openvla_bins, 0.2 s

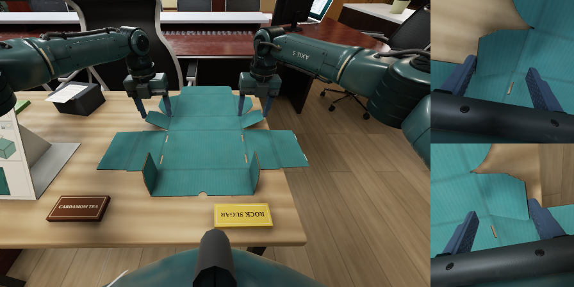R 120 -101 600, -6 72 69, 100 3 5, 71. L -189 -97 596, 5 72 69, 100 -5 -2, 71. Base. Head 0 44. Camera 397, 0 -72 -69

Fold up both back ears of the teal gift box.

117 119 118 128 120 137 162 139 118 119 128 136 120 163 128 128 128 128 128
